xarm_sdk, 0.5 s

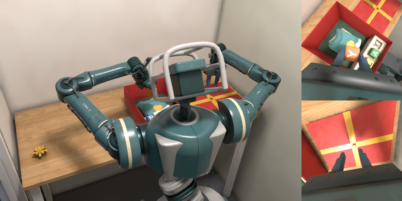R 487 -375 122, 1 1 -100, 9 -100 -1, 41. L 429 -7 198, 25 -44 -86, -88 -48 0, 39. Base. Camera -678 357 1033, 75 -25 -61, -30 -95 2
right.set_servo_cartesian([486.7, -375.4, 122.1, -179.4, -0.6, 5.2])
right.set_gripper_position(317)
left.set_servo_cartesian([429.4, -6.7, 197.7, -179.8, -30.5, -61.3])
left.set_gripper_position(303)
base.move(0.0, 0.0, 0.0)

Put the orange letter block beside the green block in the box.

right.set_servo_cartesian([478.0, -385.2, 102.4, -179.4, -0.5, 5.2])
left.set_servo_cartesian([371.6, -104.3, 193.8, -179.9, -30.2, -78.7])
left.set_gripper_position(254)
